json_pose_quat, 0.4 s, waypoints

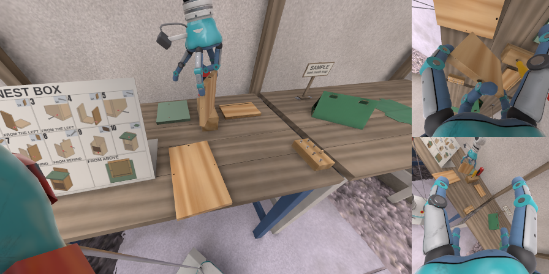R 398 -326 1435, 27 85 -46, 94 -34 -6, 126, tips 0 -73 123, 72 0 123, 0 72 123, -72 0 123. L 453 254 1108, 6 -17 -98, -31 93 -18, 67, tips 0 98 105, 63 0 123, 0 17 79, -64 0 124. Base. Head 35 42. Camera 144 48 1244, 61 43 -67, 57 -82 0
{"right": {"position": [0.398, -0.326, 1.435], "rotation": [0.322, -0.707, -0.477, -0.410], "gripper": 0.126, "thumb": [0.000, -0.073, 0.123], "index": [0.072, 0.000, 0.123], "middle": [0.000, 0.072, 0.123], "ring": [-0.072, 0.000, 0.123]}, "left": {"position": [0.453, 0.254, 1.108], "rotation": [0.015, -0.158, 0.983, -0.088], "gripper": 0.067, "thumb": [0.000, 0.098, 0.105], "index": [0.063, 0.000, 0.123], "middle": [0.000, 0.017, 0.079], "ring": [-0.064, 0.000, 0.124]}, "base": [0.000, 0.000, 0.000], "head": [0.612, 0.737]}

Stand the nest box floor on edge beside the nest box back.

{"left": {"position": [0.452, 0.235, 1.094], "rotation": [0.002, -0.012, 0.996, -0.091], "gripper": 0.068, "thumb": [0.000, 0.098, 0.106], "index": [0.042, 0.000, 0.125], "ring": [-0.040, 0.000, 0.126]}, "head": [0.610, 0.737]}
